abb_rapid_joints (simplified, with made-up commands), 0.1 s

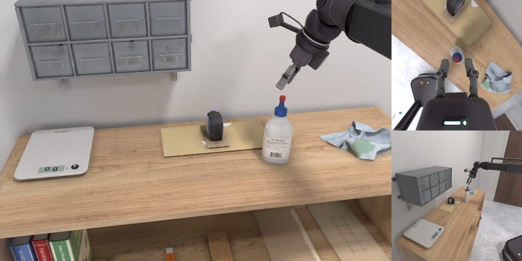R joints 43 140 141 18 -72 -47, 688 -519 1017, 42 1 -91, 1 -100 0, 31. Torso joints 693. Camera 388 218 1354, 51 -69 -52, -80 -60 -1
MoveAbsJ [43.1,139.6,141.0,18.0,-72.1,-46.7], v10, fine, tool0;
g_MoveTo 30.5;
Set_torso [693.4];

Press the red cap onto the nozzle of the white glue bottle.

MoveAbsJ [42.9,141.1,142.5,16.8,-73.0,-46.1], v60, fine, tool0;
Set_torso [692.5];
